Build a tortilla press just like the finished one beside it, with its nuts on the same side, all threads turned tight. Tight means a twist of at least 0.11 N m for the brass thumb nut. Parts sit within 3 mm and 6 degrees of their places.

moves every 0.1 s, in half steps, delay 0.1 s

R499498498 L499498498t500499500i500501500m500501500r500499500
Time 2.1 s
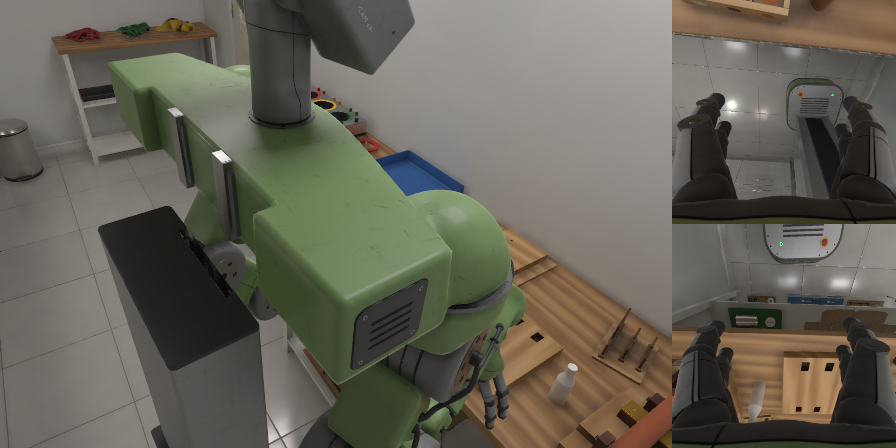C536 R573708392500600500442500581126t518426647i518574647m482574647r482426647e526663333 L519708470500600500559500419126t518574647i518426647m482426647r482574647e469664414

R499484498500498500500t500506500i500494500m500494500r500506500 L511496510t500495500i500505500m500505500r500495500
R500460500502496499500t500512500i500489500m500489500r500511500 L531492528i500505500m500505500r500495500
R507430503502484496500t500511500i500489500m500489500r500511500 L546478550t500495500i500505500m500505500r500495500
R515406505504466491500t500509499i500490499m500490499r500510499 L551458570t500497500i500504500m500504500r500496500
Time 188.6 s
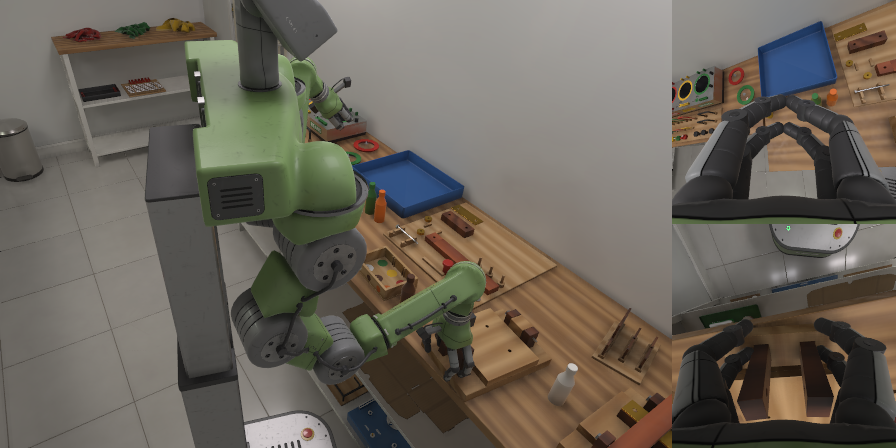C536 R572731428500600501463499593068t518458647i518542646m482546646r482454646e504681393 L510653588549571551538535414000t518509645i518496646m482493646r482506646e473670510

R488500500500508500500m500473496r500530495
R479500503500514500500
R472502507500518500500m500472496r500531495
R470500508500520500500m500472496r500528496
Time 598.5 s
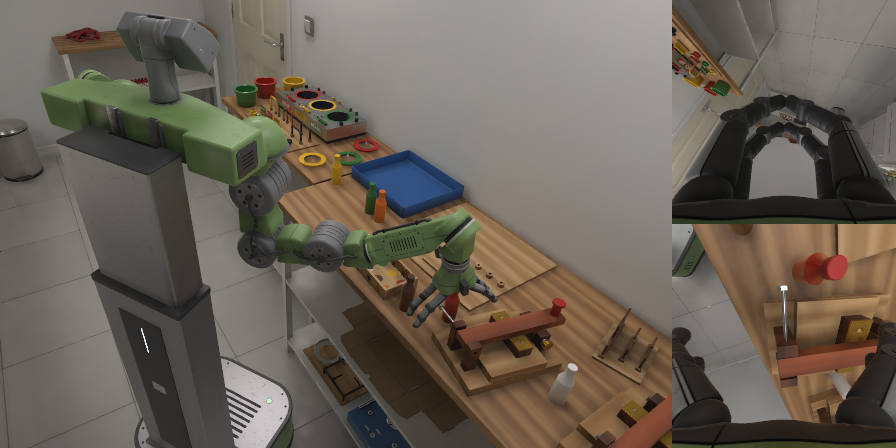C536 R577711449513599504598487516126t519403631i518597632m482597633r482403632e501679468 L327677627497571570415535461000t518508646i518495646m482494646r482507646e358693546

R498494489504564507500t500504503i500496502m500496502r500504502e508492498
R498496489504568507500t500510506i500487508m500488507r500512507e510492497
R498496489503570505500t500502501i500499500m500499500r500501500e510492497
R497498488501570506500t500508505i500487507m500488507r500513507
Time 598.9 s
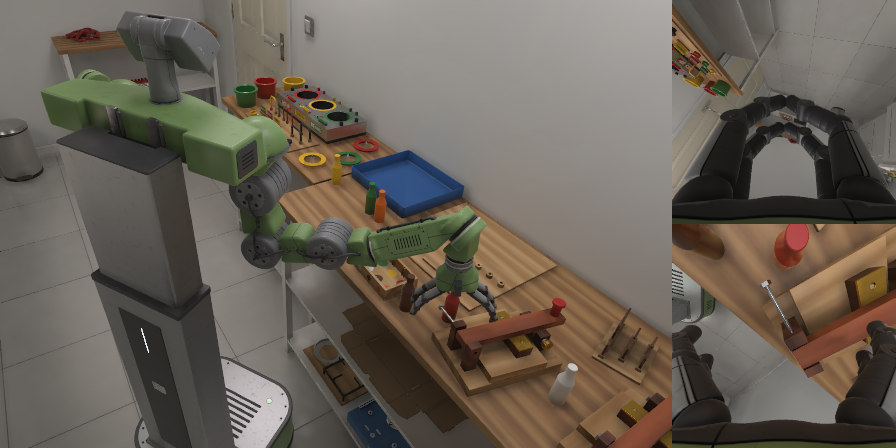C536 R577710447510600501596491472126t519410635i518590637m482589637r482410637e503677467 L327677627497571570415535461000t518508646i518495646m482494646r482507646e358693546

R497500488501570506500t500496498i500504497m500505497r500496497
R498500489500570504500e506490499
R498498489499570503500e508496498
R498500489499570503500e508498498
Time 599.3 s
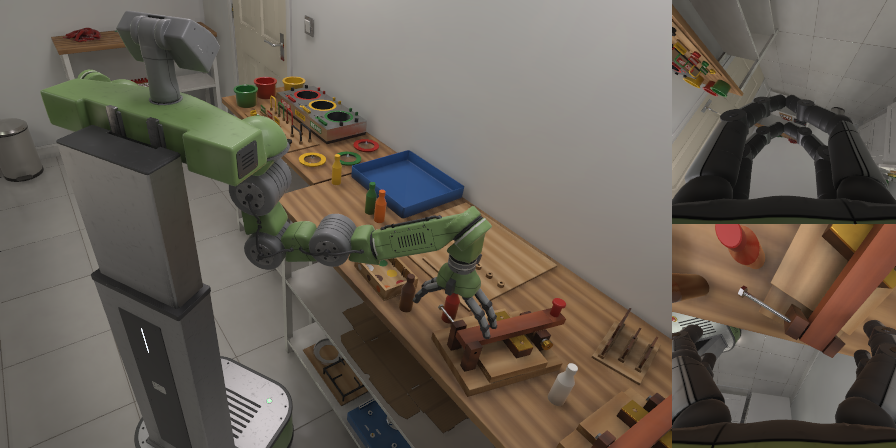C536 R576710444505600498569495428126t519407633i518593634m482593635r482408634e504675467 L327677627497571570415535461000t518508646i518495646m482494646r482507646e358693546

R498502489499566503500e508496498
R499506491498554501500
R499504494498538501500
R498502497498520501500
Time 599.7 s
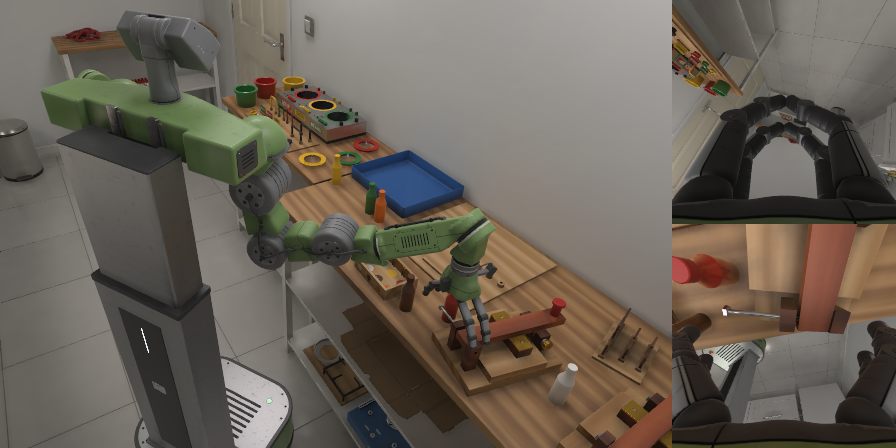C536 R577711442502600495535495407126t519406633i518593634m482594634r482407634e505673467 L327677627497571570415535461000t518508646i518495646m482494646r482507646e358693545

hold
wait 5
R498498501
hold
hold
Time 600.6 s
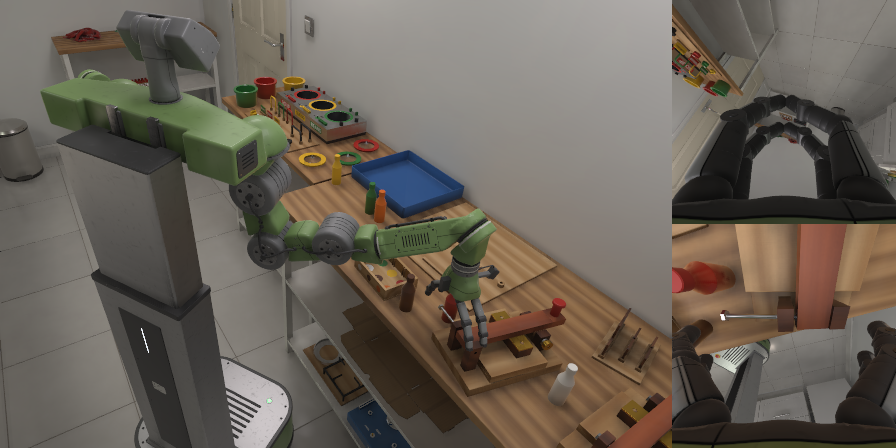C536 R576712442502600495533494406126t519406633i518593634m482594634r482407634e505673467 L327677627497571570415535461000t518508646i518495646m482494646r482507646e358693545

hold
R497514499496502498500
R497530499493502497500
R498536501495502499500
R498530501496502498500
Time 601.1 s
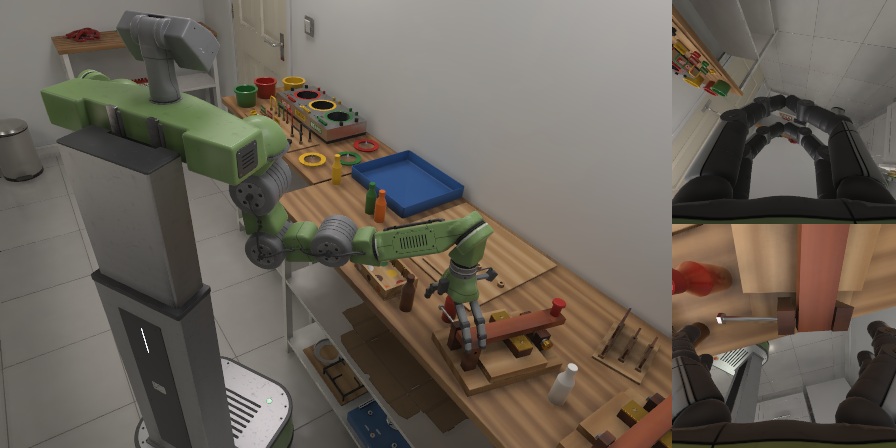C536 R576716442503600492532491406126t519406633i518594634m482594634r482407634e504678468 L327677627497571570415535461000t518508646i518495646m482494646r482507646e358693545

R498526501 Li500503498
R499522498t500503503i500497502m500499501r500502502
Rt500502501r500503502 Li500503499
R499500494t500505503i500492505m500494504r500509505
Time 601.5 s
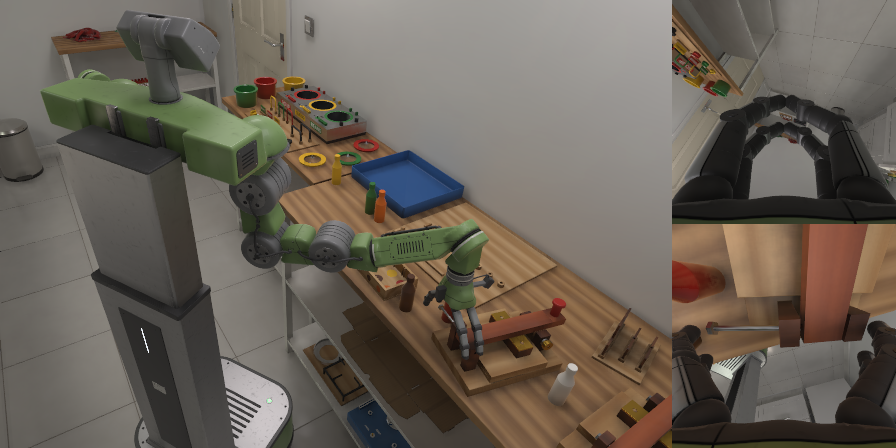C536 R577721442504599491531490405126t519408635i518592635m482593635r482408635e504681468 L327677627497571570415535461000t518508646i518495646m482494646r482507646e358693545

R499494494t500504503i500496503m500497501r500504502
R500494496i500495503m500496502r500504503
R500492496t500503503i500496503m500494504r500502502
R499492494t500499499i500496503
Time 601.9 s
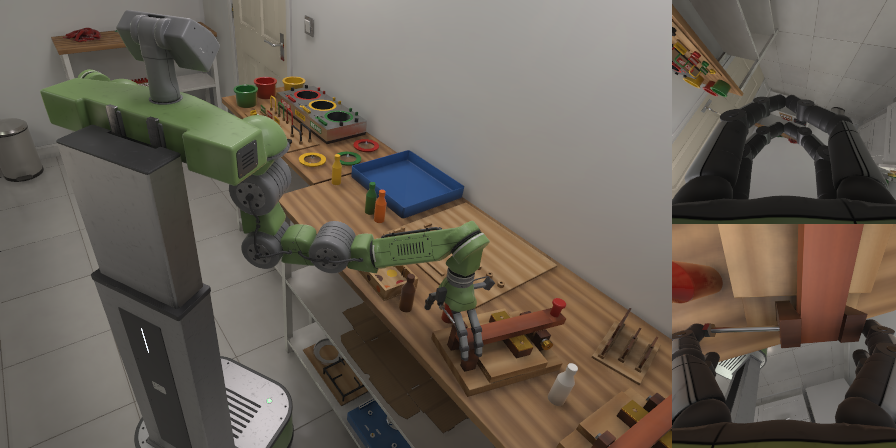C536 R577720442504599491531490405126t519411637i518587638m482589637r482413638e504680468 L327677627497571570415535461000t518508646i518495646m482494646r482507646e358693545

R500492493i500497503r500504503
R500494493i500496503m500495503r500504503
R500494493i500495504m500495504r500504503
R500494493i500494504m500495503r500504503
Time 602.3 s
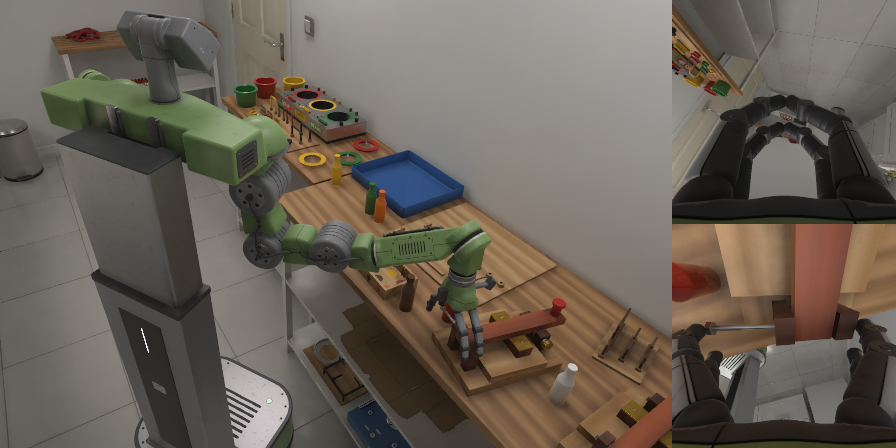C536 R577719440504599491531490405126t519410636i518583642m482583641r482417641e505680467 L327677627497571570415535461000t518508646i518495646m482494646r482507646e358693545

R500494493i500493504m500495503r500505503
R499496494501498502500m500494503r500506503
R500496496t500502501i500495502m500497501r500503501
R499498498t500506504i500490504m500492503r500507503
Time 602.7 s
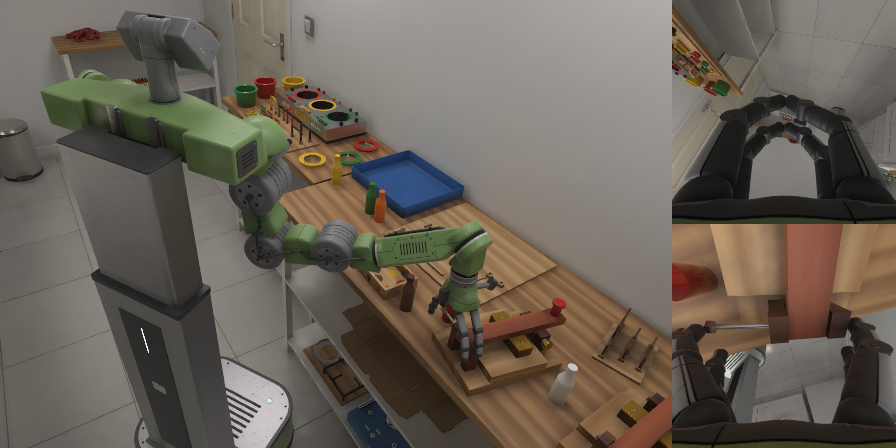C536 R577718439503600491532491406126t519410636i518576646m482577645r482423645e505678466 L327677627497571570415535461000t518508646i518495646m482494646r482507646e358693545

Rt500507504i500489504m500491503r500508503
Rt500508504i500489503m500491503r500509503
Rt500510505i500488502m500491503r500509503
Rt500509505i500487502m500492503r500509503
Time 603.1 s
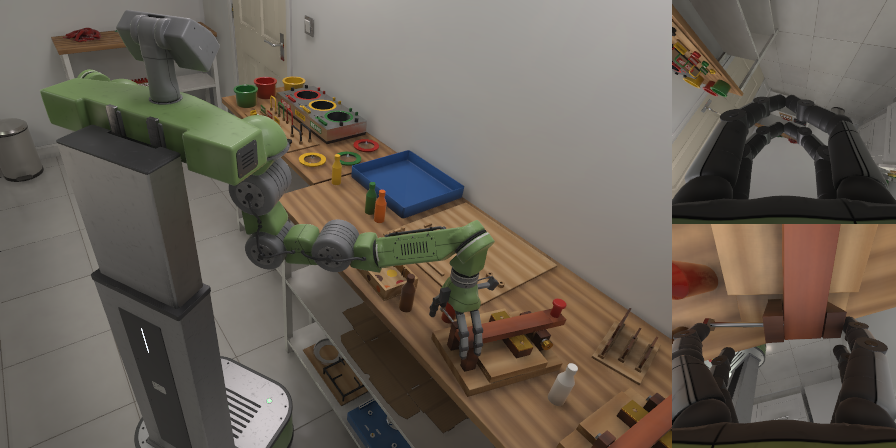C536 R577718439503600491532491406126t519416639i518570648m482568648r482431648e506678466 L327677627497571570415535461000t518508646i518495646m482494646r482507646e358693545

Rt500509506i500486502m500491502r500509503
Rt500512506i500483502m500490501r500511502 Lt500497499
Rt500507505i500509498m500513496r500488496
R498502504497500499500t500509505
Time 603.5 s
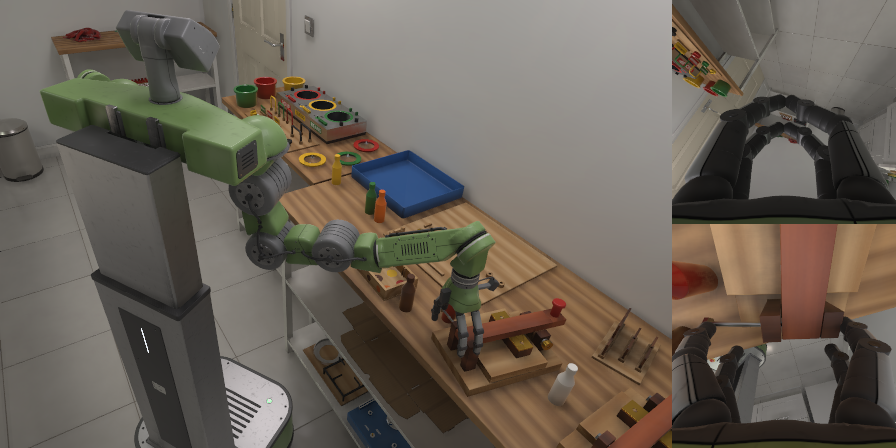C536 R578718438503600492531492405126t519419643i518566648m482557650r482442651e506678466 L327677627497571571415535461000t518508646i518495646m482494646r482507646e358693545

Rt499509505i500512497
R498506501i500504499m500506498
Rt500507503i500499500
hold
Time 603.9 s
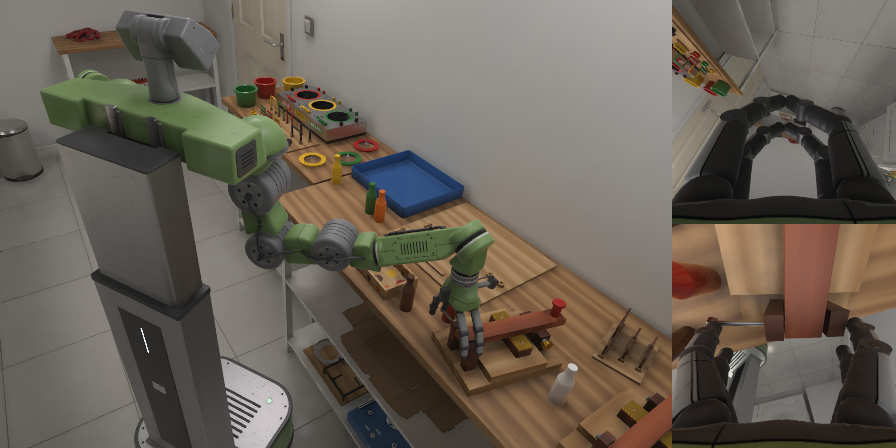C536 R577717439503600493531492405126t518423646i518578645m482574646r482426646e506678466 L327677628497571570415535461000t518508646i518495646m482494646r482507646e358693545

R499502498t500506502i500500499m500503499r500497499
R499494498i500501499
R500486500m500502499
R500480500t500503500i500501500
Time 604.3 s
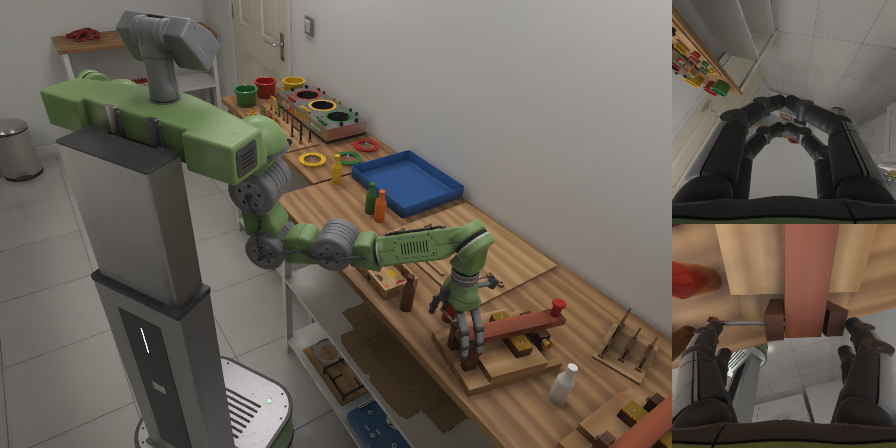C536 R577716439503600492531492405126t518427647i518576645m482577646r482424645e506677466 L327677627497571570415535461000t518508646i518495646m482494646r482507646e358693546

R497482507496500498500t500496498 Lt500498499
R491490520495500499500t500495498
R489496528492500498500
R490502527488500496500t500498499
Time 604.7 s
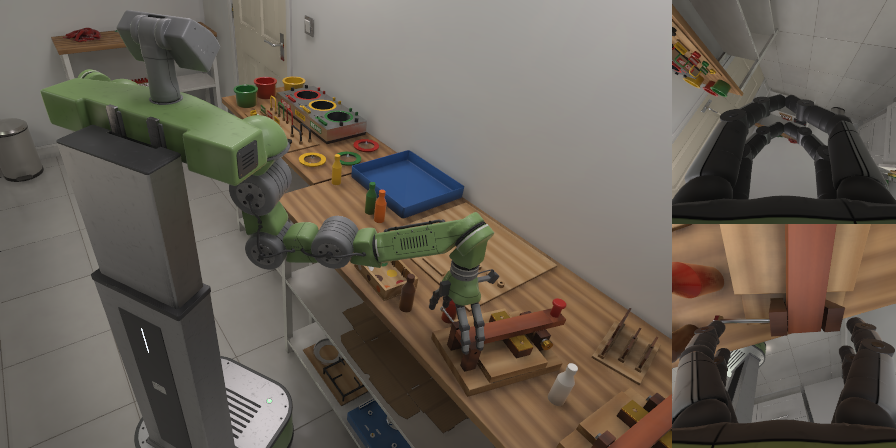C536 R577714442504599489531488406126t518425646i518577645m482577645r482423645e504677469 L327677627497571570415535461000t518508646i518495646m482494646r482507646e358693545

R492508521485500495500
R494514513484500496500
R497512507486500497500
R498506501493500497500
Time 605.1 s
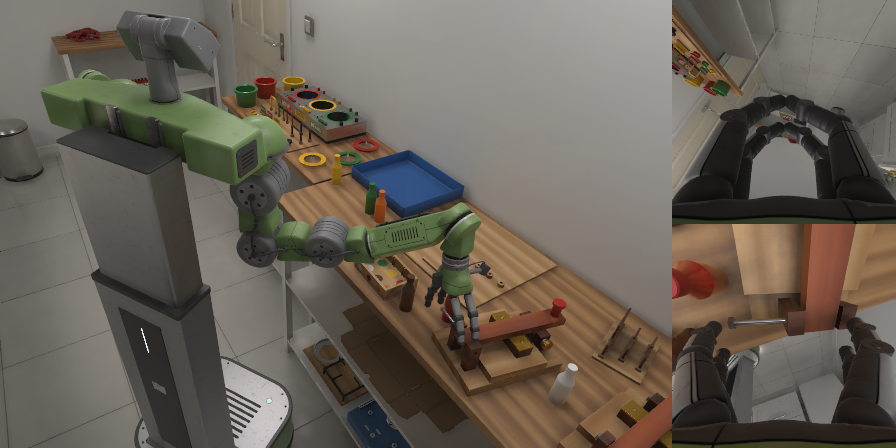C536 R575716445507597478531477408126t518423645i518577645m482577645r482423645e500682473 L327677628497571570415535461000t518508646i518495646m482494646r482507646e358693545

R499502498
hold
hold
hold
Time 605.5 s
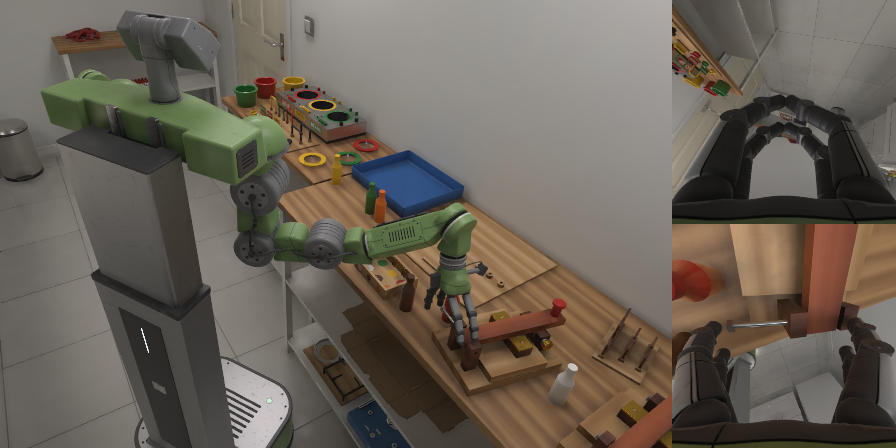C536 R576716445508597477531475408126t518423645i518577645m482577645r482423645e500683473 L327677627497571570415535461000t518508646i518495646m482494646r482507646e358693545

R500498493
R502498487
R502498485
R502496487
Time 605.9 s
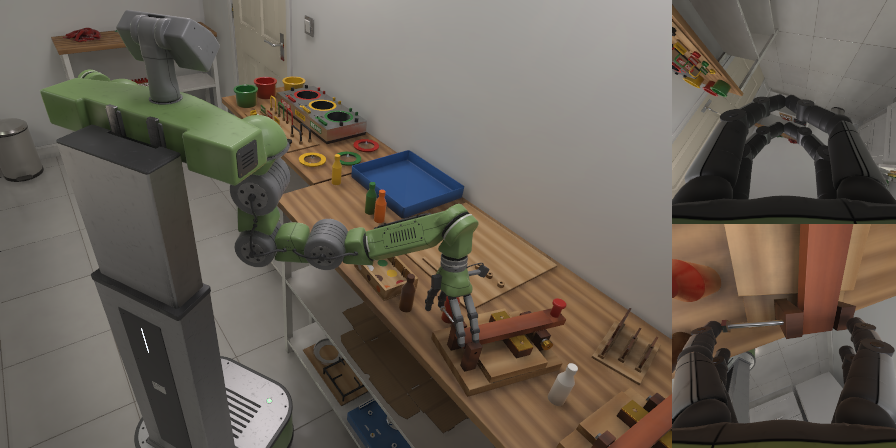C536 R576716443508597477530475408126t518423645i518577645m482577645r482423645e500683472 L327677628497571570415535461000t518508646i518495646m482494646r482507646e358693545

R501496490503500501500
R502496492
R501496490
R500498488503500501500 Li500504498
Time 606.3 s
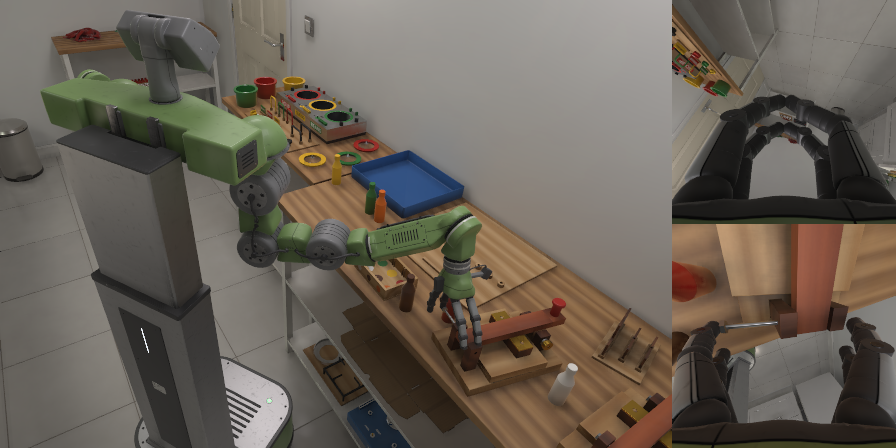C536 R577716442508597478531476408126t518423645i518577645m482577645r482423645e502682471 L327677628497571570415535461000t518508646i518495646m482494646r482507646e358693545

R502498487
R502498487
R502498487
R500498488501500502500
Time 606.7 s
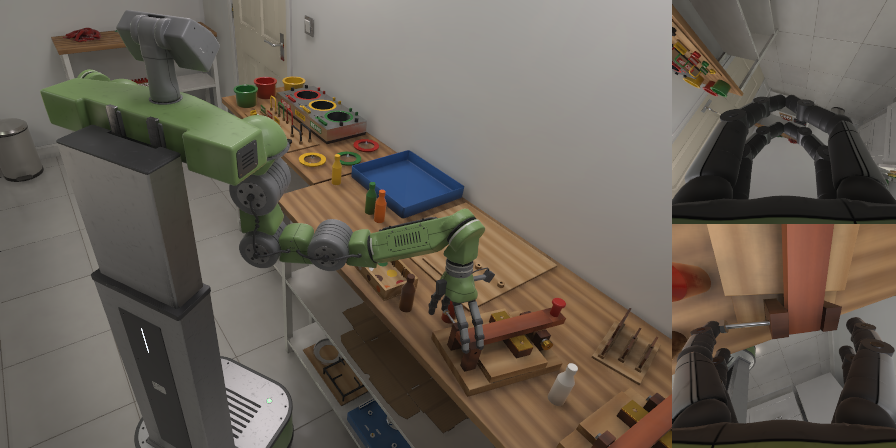C536 R577716439507597479531478407126t518423645i518577645m482577645r482423645e503681470 L327677627497571570415535461000t518508646i518495646m482494646r482507646e358693545

R500498493
hold
hold
R497498499
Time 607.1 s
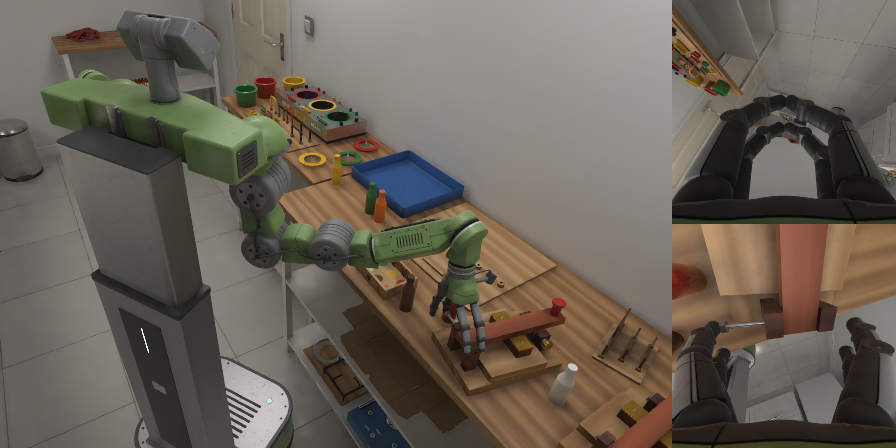C536 R578715438507598479531478407126t518423645i518577645m482577645r482423645e503680469 L327677627497571570415535461000t518508646i518495646m482494646r482507646e358693545

hold
hold
hold
R498504501508500502500
R498510501516500504500
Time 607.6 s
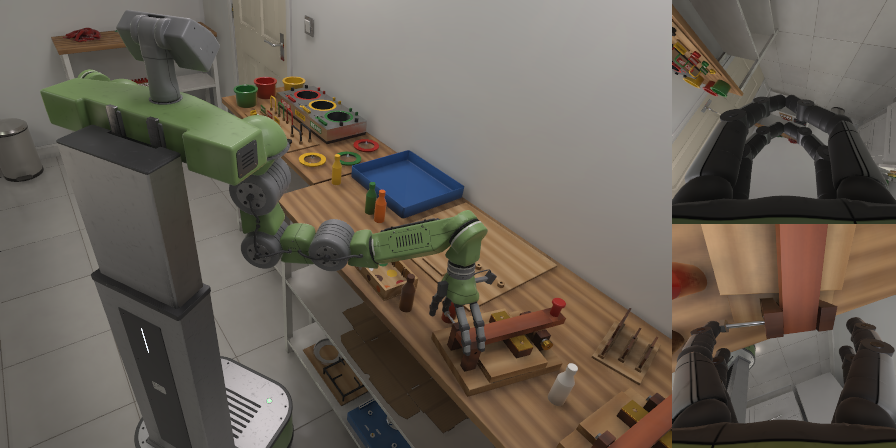C536 R578715438507598480531479407126t518423645i518577645m482577645r482423645e504680469 L327677627497571570415535461000t518508646i518495646m482494646r482507646e358693545

R499512498519498505500
R499510498517500506500t500503502i500497502m500497502r500503502
R499504498511500503500t500505502i500494502m500494502r500506502
R498498497t500503501i500497501m500497501r500503501
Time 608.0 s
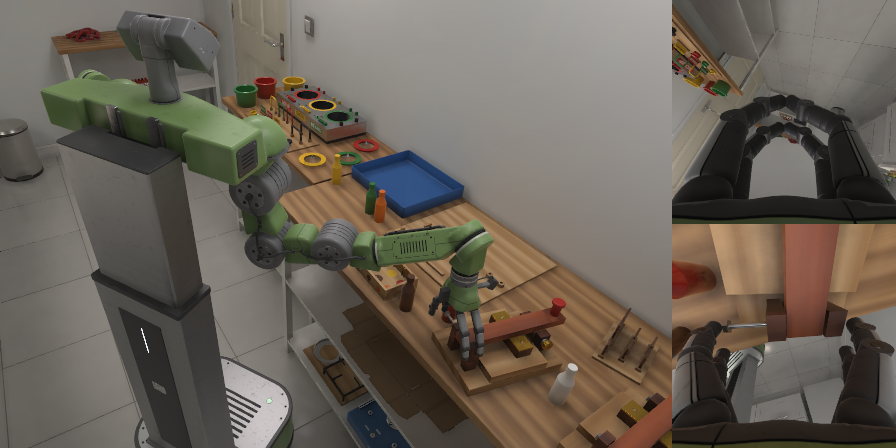C536 R578718439502600493532493405126t518425646i518575646m482575646r482425646e506677466 L327677627497571570415535461000t518508646i518495646m482494646r482507646e358693545

R498496497t500502501i500498501m500498501r500502501
R500494496t500503501i500494502m500494502r500506502
R500496493t500507503i500487504m500487504r500513504
R501498490497500499500t500504499i500496499m500497499r500503499
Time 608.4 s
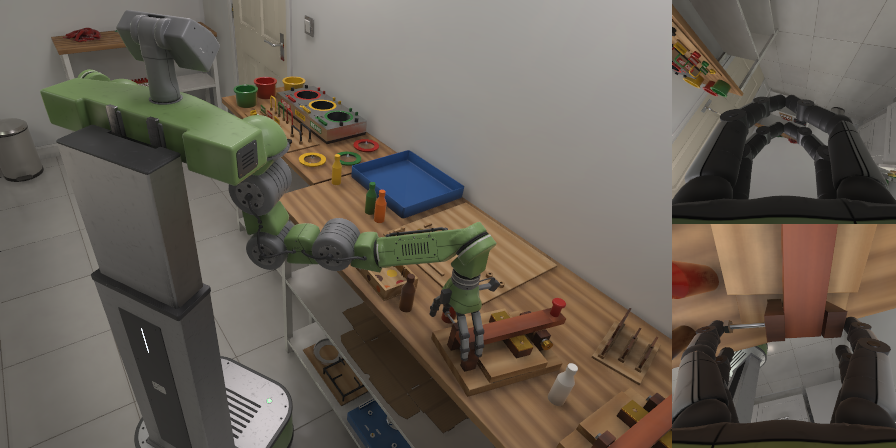C536 R578717438503600493532493405126t518428647i518570648m482570648r482430648e506676465 L327677628497571570415535461000t518508646i518495646m482494646r482507646e358693545

R502500492t500502499i500504498m500500498r500500498
R501500495t500501498m500502497r500498497
Rt500503500m500498499r500502499
R499498498t500501500i500498500m500499500r500501500
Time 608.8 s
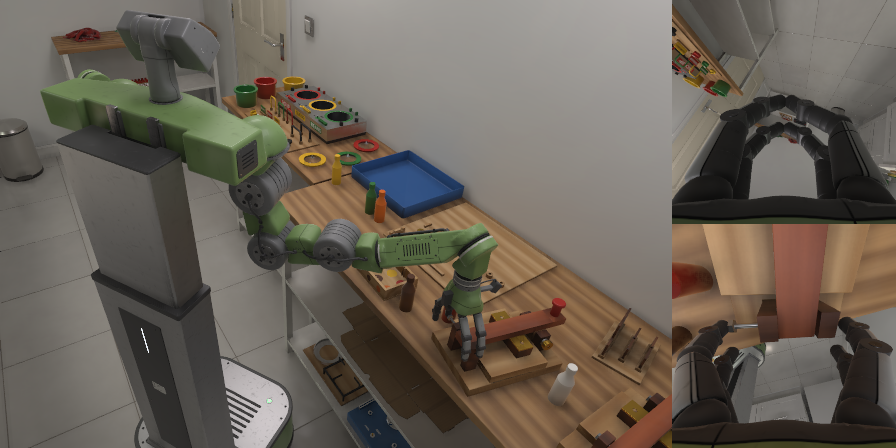C536 R578718436503600492532492406122t518433647i518572647m482566647r482434647e506677465 L327677627497571570415535461000t518508646i518495646m482494646r482507646e358693545

Rt500505501i500489502m500493501r500507501
R497498499t500502500i500498500m500499500r500501500
Ri500496500
Rt500501500i500498500m500498500r500502500
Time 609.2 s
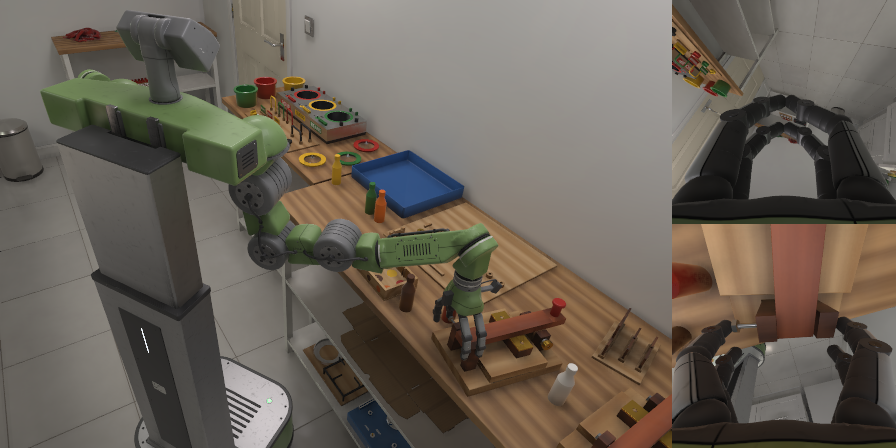C536 R578717436503600492532492406114t518436647i518566647m482562647r482438647e506677465 L327677627497571570415535461000t518508646i518495646m482494646r482507646e358693545

Rt500505501i500491502m500491501r500509501 Li500503499
Rt500502500i500498500m500499500r500501500
Rt500502500i500497500m500498500r500502500
R499498498t500506501i500491501m500492501r500508501
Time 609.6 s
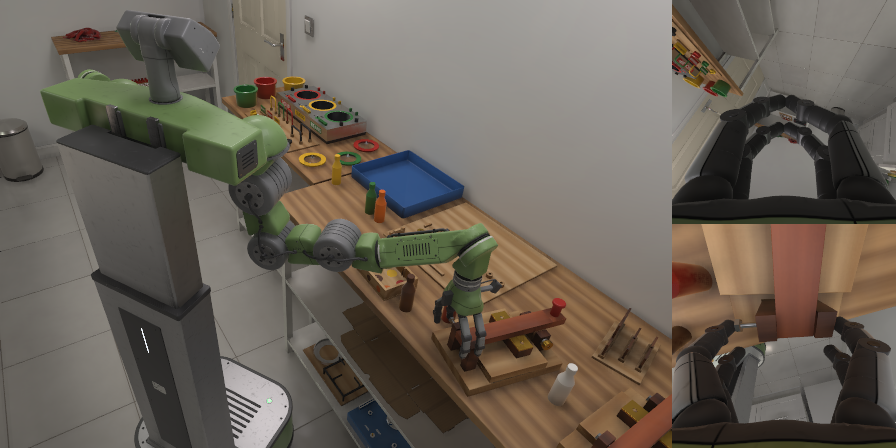C536 R578717436503600492532492406106t518439647i518561648m482558648r482442648e506677465 L327677627497571570415535461000t518508646i518495646m482494646r482507646e358693545

R500498496t500512501i500482501m500482501r500518501
R500500493499500498500t500512501i500482501m500483501r500517501
R500500493t500512500i500480501m500483500r500517500
R500500496i500481500m500488499r500512499
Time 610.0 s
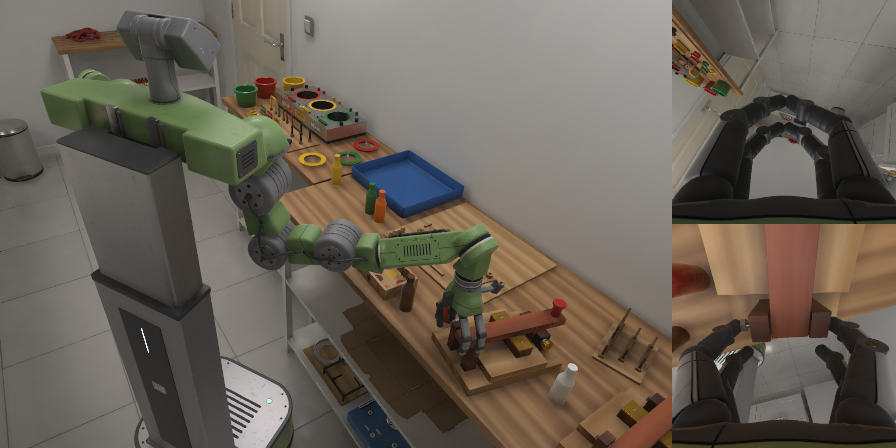C536 R579717435504600492532491406092t518447648i518554648m482543649r482457649e507677464 L327677627497571570415535461000t518508646i518495646m482494646r482507646e358693545

R500500496498500501500t500512499i500479498m500490497r500510497
R499502498t500512498i500483497m500495497r500505497
Rt500509499i500487498m500502499r500498499
Rt500507499i500490499m500507500r500493500
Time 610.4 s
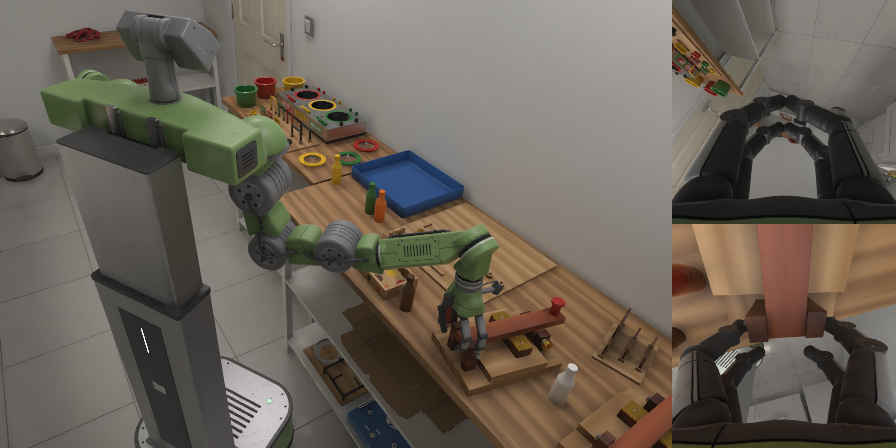C536 R579717434503600491532490406083t518452647i518550647m482531646r482469646e507677464 L327677627497571570415535461000t518508646i518495646m482494646r482507646e358693545

Rt500505500i500491500m500508501r500492501
Rt500504500i500492500m500507501r500493501
Rt500502500i500495500m500503500r500497500
Rt500501500i500498500m500498500r500502500
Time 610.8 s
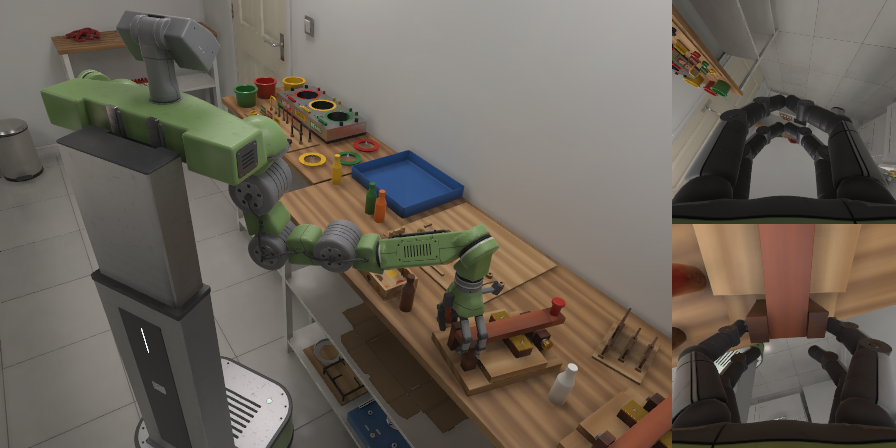C536 R579718435503600491532490406084t518452647i518551647m482540647r482460647e507677464 L327677627497571570415535461000t518508646i518495646m482494646r482507646e358693545

Rt500499500i500501500
Ri500501500m500498500r500502500
Rt500498500i500502500m500500499r500500499
Rt500498500i500502500m500502499r500498499
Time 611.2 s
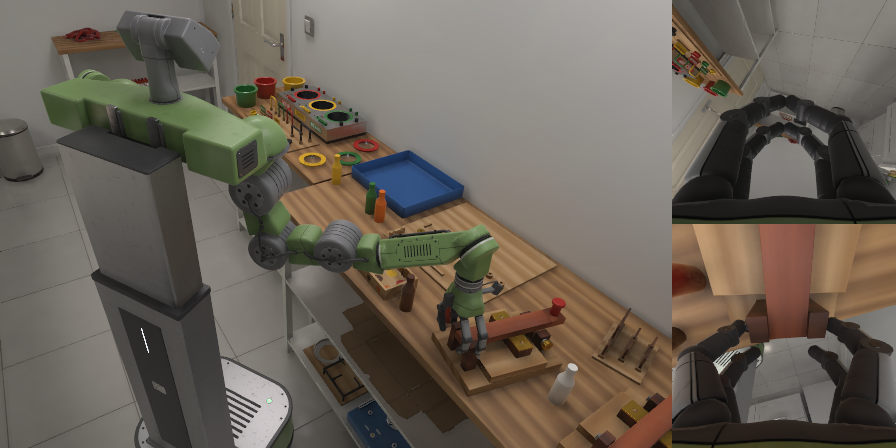C536 R579718435503600491532490406087t518450647i518554647m482538647r482462646e507677464 L327677627497571570415535461000t518508646i518495646m482494646r482507646e358693545

Rt500495500i500505500m500507500r500493500
Rt500490500i500510500m500518500r500482500
Rt500488500i500513500m500522501r500478501
Rt500492500i500509500
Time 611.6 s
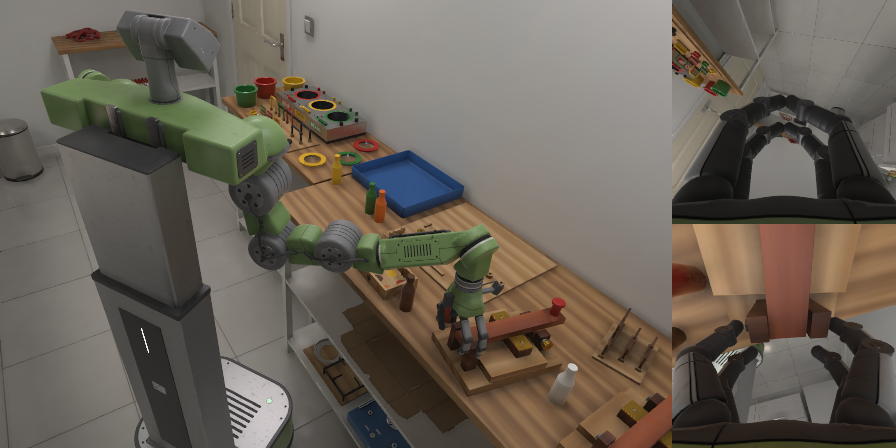C536 R579718435503600491532490406102t518443647i518561647m482549647r482451647e507677464 L327677627497571570415535461000t518508646i518495646m482494646r482507646e358693545

Rt500498500i500503500
Ri500498500
Ri500496500
Ri500495500
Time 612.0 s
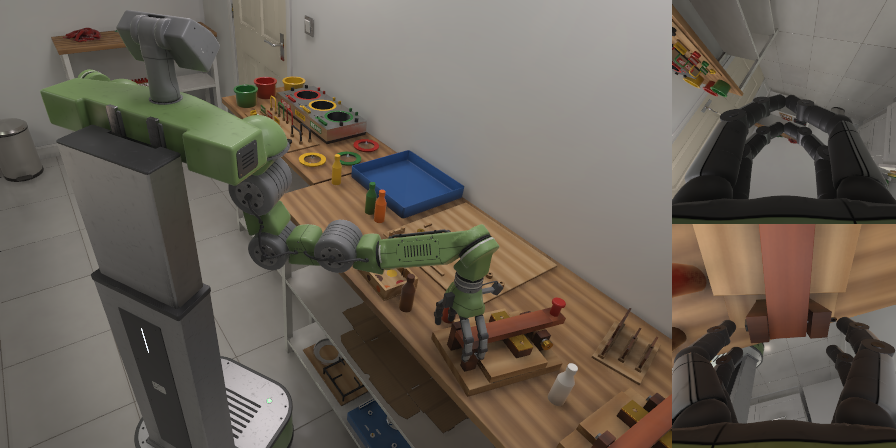C536 R579718435503600491532490406111t518439647i518565647m482561647r482439647e507677464 L327677627497571570415535461000t518508646i518495646m482494646r482507646e358693545

R497496499
R497486499
R497478499
R500476500
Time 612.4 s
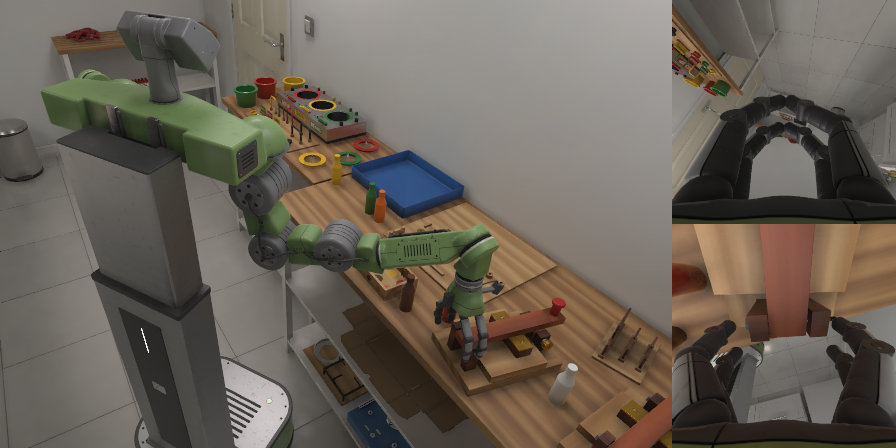C536 R579716435503600491532490406107t518439647i518561647m482561647r482439647e507675464 L327677627497571570415535461000t518508646i518495646m482494646r482507646e358693545

R500478500
R497486499
hold
hold
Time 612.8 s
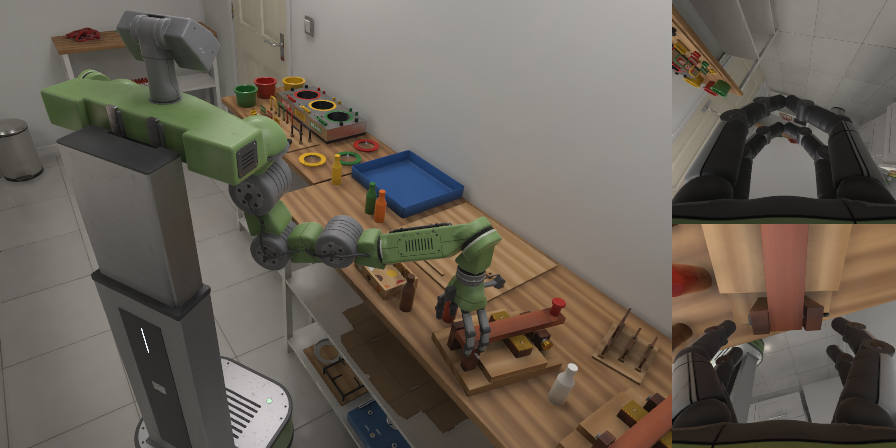C536 R579712435503600491532490406107t518439647i518561647m482561647r482439647e507673464 L327677627497571570415535461000t518508646i518495646m482494646r482507646e358693545

hold
hold
R502496492511500503500
R506494483520500507500
R506496478526500508500 Li500504498
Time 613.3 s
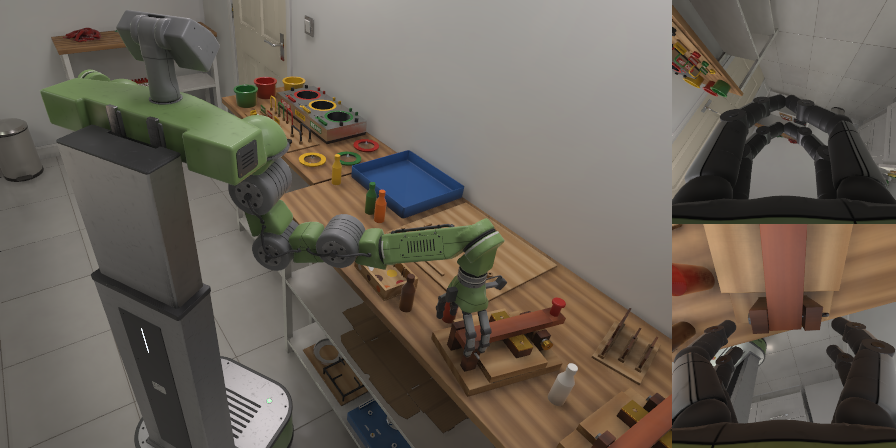C536 R580712433500600500532500405107t518439647i518561647m482561647r482439647e510670461 L327677628497571570415535461000t518508646i518495646m482494646r482507646e358693545

R505504481528500509500e528470460
R503508486527500507500e526482461
R501512490523500507500
R499514494520500507500
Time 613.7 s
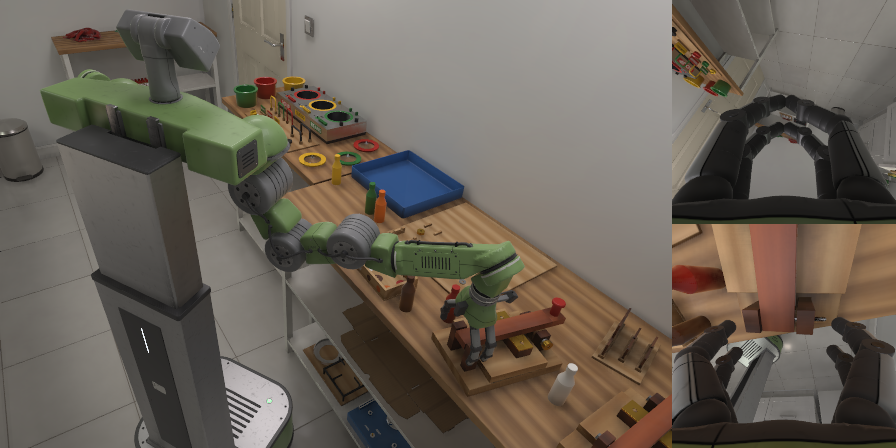C536 R580714431494598517531518407107t518439647i518561647m482561647r482439647e516664453 L327677627497571571415535461000t518508646i518495646m482494646r482507646e358693545

R499510498516500504500
R499504498
hold
R497498499500500500500
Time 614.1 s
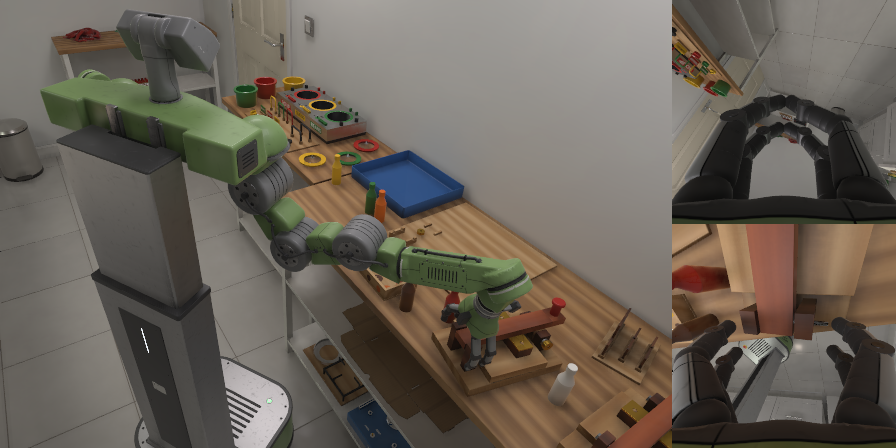C536 R581715430492597525531526408107t518439647i518561647m482561647r482439647e518663451 L327677627497571571415535461000t518508646i518495646m482494646r482507646e358693545

hold
hold
hold
R498498504
R496498505e498510504
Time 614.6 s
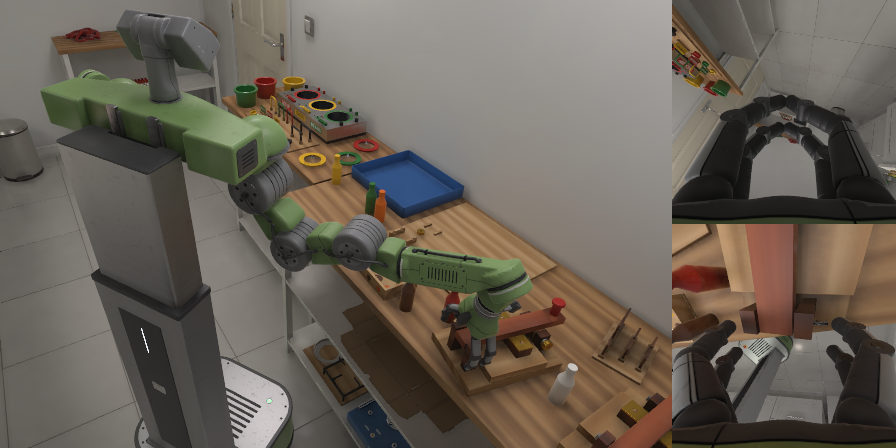C536 R580715430492597525531526409107t518439647i518561647m482561647r482439647e518663451 L327677627497571570415535461000t518508646i518495646m482494646r482507646e358693545

R495498508e498514504 Le498500501
R495498508e498512504 Le500498500
R497498507e498508504 Le502496499
R496500505e499506503
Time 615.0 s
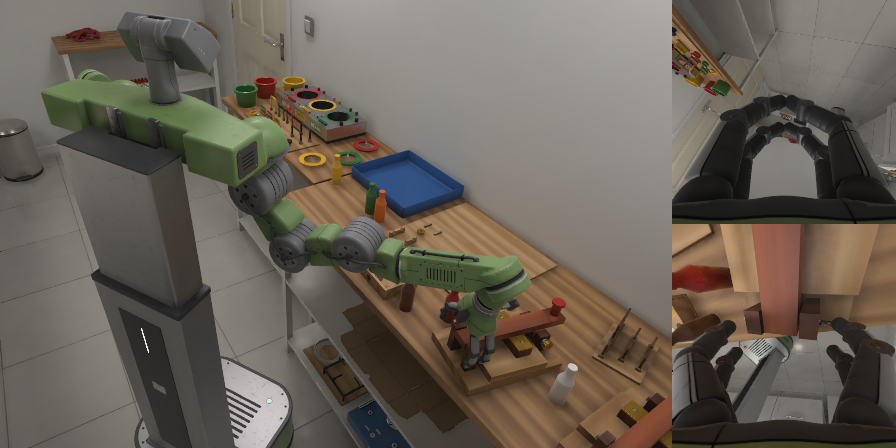C536 R580715432492597525531526408107t518439647i518561647m482561647r482439647e517665451 L327677627497571570415535461000t518508646i518495646m482494646r482507646e358693545

hold
hold
hold
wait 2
R500478496 Li500503499
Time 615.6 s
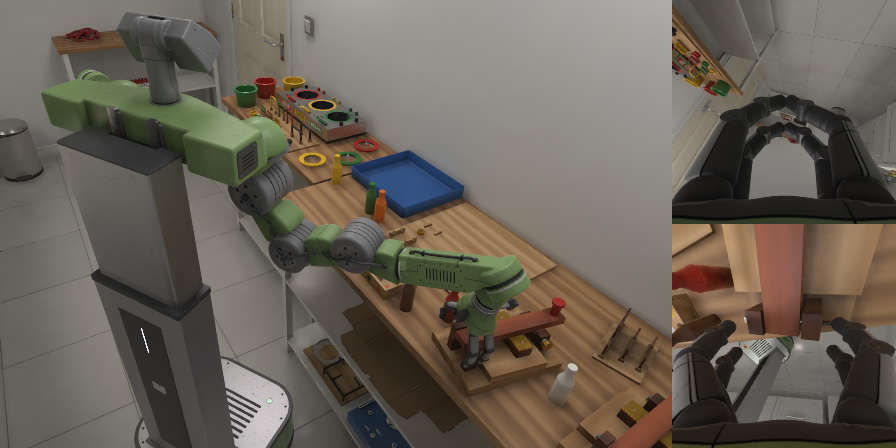C536 R580715432492597525531526408107t518439647i518561647m482561647r482439647e517665451 L327677627497571570415535461000t518508646i518495646m482494646r482507646e358693545

R501458490
R500452488
R499462491
R500478496
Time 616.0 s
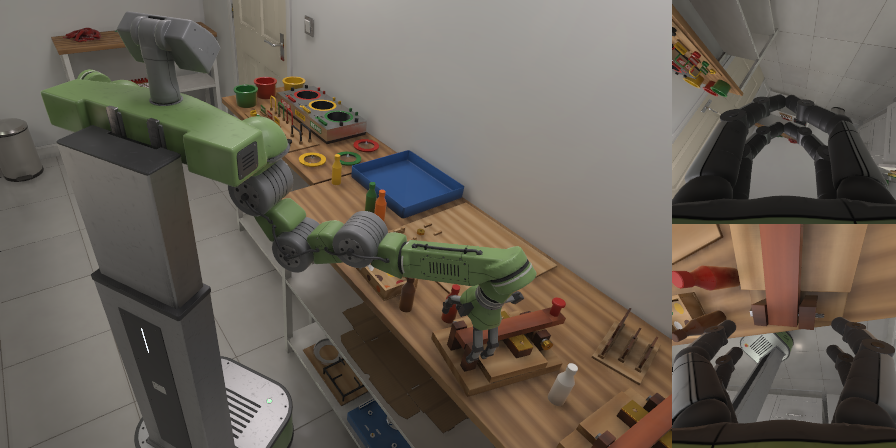C536 R580707430492597525531526409107t518439647i518561647m482561647r482439647e518659450 L327677627497571570415535461000t518508646i518495646m482494646r482507646e358693545

hold
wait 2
R497498499t500498500i500502500m500502500r500498500
Rt500494500i500506500m500506500r500494500
Rt500490500i500510500m500510500r500490500
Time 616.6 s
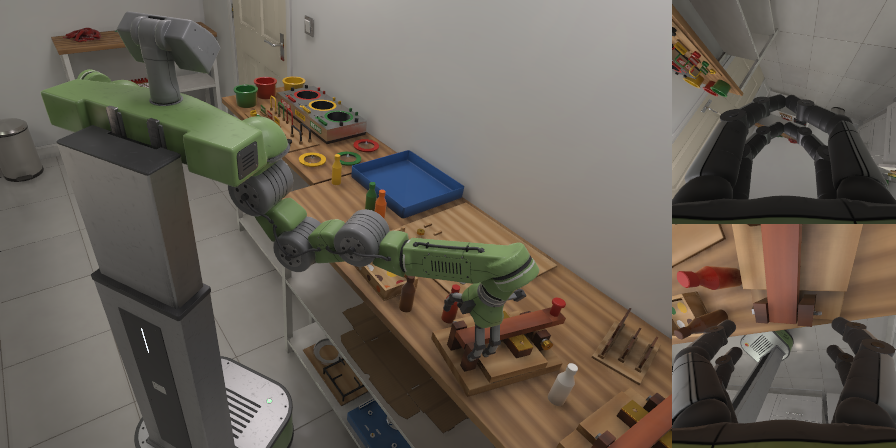C536 R580706430492597525531526409115t518434647i518565647m482566647r482434647e518659450 L327677627497571570415535461000t518508646i518495646m482494646r482507646e358693545

Rt500490500i500510500m500510500r500490500
Ri500507500
hold
hold
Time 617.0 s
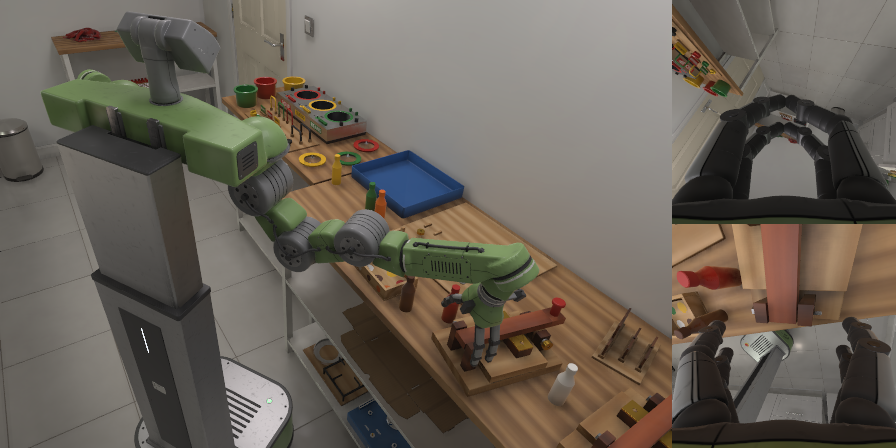C536 R581706430492597525531526409126t518426647i518574647m482574647r482426647e518659450 L327677627497571570415535461000t518508646i518495646m482494646r482507646e358693545

hold
R511494522t500503500i500497500m500497500r500503500
R526492547t500509500i500491500m500492500r500508500
R540490579499498498500t500512500i500488500m500489500r500511500e525508534 Le500498500
R547488602501492497500t500510499i500489499m500490499r500510499e529512545 Le500496500
